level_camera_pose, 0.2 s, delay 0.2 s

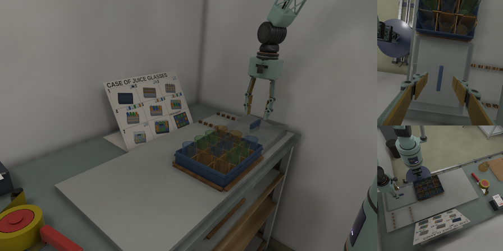R 334 378 1045, -1 100 -2, -77 0 64, 76. Camera 1363, 2 40 91, 100 -5 0
R583595511499600498423500564076

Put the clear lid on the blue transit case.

R584597513500600500423500564076
